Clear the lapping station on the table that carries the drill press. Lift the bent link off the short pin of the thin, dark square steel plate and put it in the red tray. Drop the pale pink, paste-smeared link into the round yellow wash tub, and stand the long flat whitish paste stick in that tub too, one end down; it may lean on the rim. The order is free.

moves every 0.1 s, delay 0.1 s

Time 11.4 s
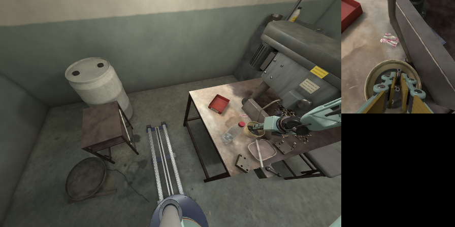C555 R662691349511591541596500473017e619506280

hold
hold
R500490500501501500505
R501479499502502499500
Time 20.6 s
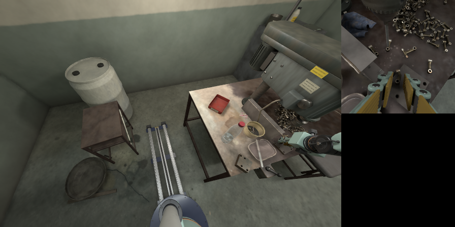C555 R702696322529588537579500438027e639513264

hold
hold
hold
hold
hold
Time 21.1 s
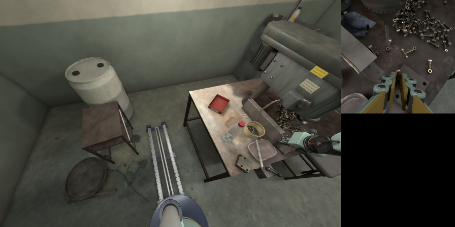C555 R702696322529588537579500438011e639513264

hold
hold
R500495500
R500490500
R500484499
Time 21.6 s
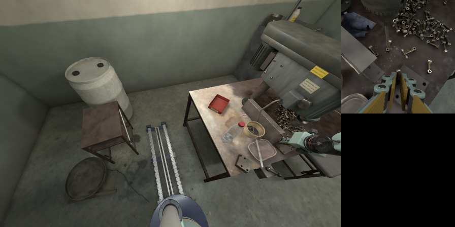C555 R702695322529588537579500438010e638513264

R499482499
R494480492500500501500
R488480486500501502500
R476478481500500503500
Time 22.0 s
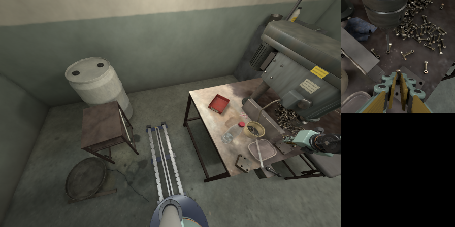C555 R701687320529588537579500438010e635507261

R464477479498499504500
R457476483498498504500
R453478490498496505500
R452483505498494504500
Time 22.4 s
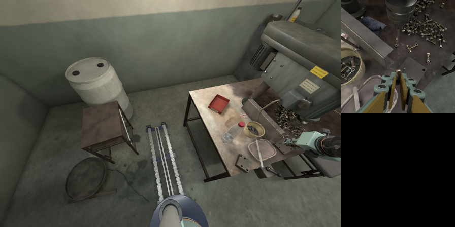C555 R687676313526589537579502439010e628494256

R453486519498493504500
R456491532499492503500
R461493538500491502500
R465494542501490501500
